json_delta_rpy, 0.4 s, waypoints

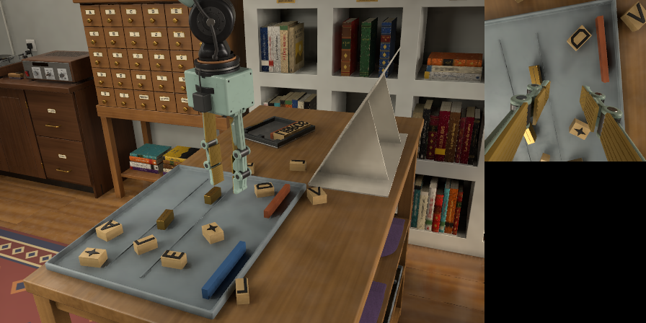R 366 -679 89, 2 0 -100, -30 -95 0, 58. Camera -442 -1117 533, 82 40 -41, 42 -91 -6

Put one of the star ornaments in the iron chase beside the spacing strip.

{"arm": {"position": {"x": -101.2, "y": -12.4, "z": -8.3}, "rotation": {"roll": -0.1, "pitch": 1.3, "yaw": -17.1}}}
